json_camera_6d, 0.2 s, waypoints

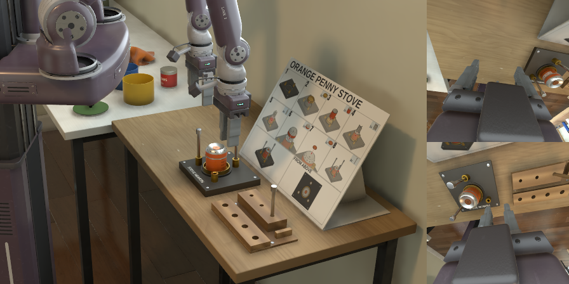R 38 -9 1672, -3 89 45, 42 41 -81, 28. L -37 -130 1944, -1 90 44, 43 40 -81, 80. Base. Camera 877, 1 -90 -44
{"right": {"position": [0.038, -0.009, 1.672], "rotation": [0.907, -0.166, 0.387, 0.420, 0.414, -0.807], "gripper": 0.028}, "left": {"position": [-0.037, -0.130, 1.944], "rotation": [0.904, -0.181, 0.387, 0.427, 0.398, -0.812], "gripper": 0.080}, "base": [0.000, 0.000, 0.000]}

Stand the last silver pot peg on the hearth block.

{"right": {"position": [0.067, 0.014, 1.634], "rotation": [0.907, -0.166, 0.387, 0.421, 0.405, -0.812], "gripper": 0.028}, "left": {"position": [-0.036, -0.130, 1.944], "rotation": [0.904, -0.181, 0.386, 0.427, 0.400, -0.811], "gripper": 0.080}, "base": [0.000, 0.000, 0.000]}
